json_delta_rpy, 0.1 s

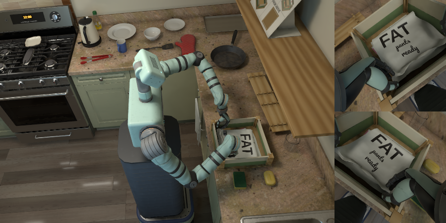R 408 -101 997, -50 24 -83, 86 0 -51, 17, tips 12 25 104, 18 54 105, 4 54 105. L 409 98 997, -50 -23 -84, -86 0 51, 16, tips 13 -25 104, 18 -54 105, 3 -53 105. Base. Camera 116 -968 2421, -2 65 -76, 100 -5 -7

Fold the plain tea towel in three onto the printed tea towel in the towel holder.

{"right": {"position": {"x": -3.3, "y": -0.7, "z": 7.7}, "rotation": {"roll": 0.4, "pitch": 0.3, "yaw": -0.3}, "grip": 0.20}, "left": {"position": {"x": -3.1, "y": 2.3, "z": 7.2}, "rotation": {"roll": -0.2, "pitch": 0.2, "yaw": 0.2}}}
